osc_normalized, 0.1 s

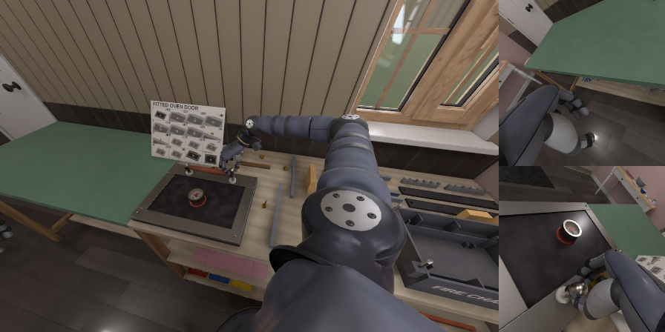R 497 -425 99, -1 0 -100, 59 81 -1, 17, tips 14 31 124, 25 62 125, 6 63 125, -9 40 57, -21 40 52. L 738 207 153, 0 0 -100, -97 22 0, 29, tips 15 -24 125, 24 -69 125, 6 -69 126, -10 -40 66, -21 -39 60. Base. Head -51 42. Camera 103 -65 600, 47 -57 -67, -77 -63 0

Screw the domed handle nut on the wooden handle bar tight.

[0.005, 0.003, -0.001, 0.004, -0.005, -0.209, 0.96, 0.000, 0.000, 0.000, 0.000, 0.000, 0.000, 0.000, 0.000, 0.000, -0.005, 0.010, -0.009, 0.000, 0.000, 0.000, 0.000, 0.000, 0.000, 0.000, 0.000, 0.000, 0.38, 0.000, 0.000, 0.000, 0.000, 0.000, 0.000, 0.000, 0.000, 0.000, 0.000, 0.000, 0.000, 0.000, 0.000, 0.000, 0.000, 0.000, 0.000, 0.000, 0.000]
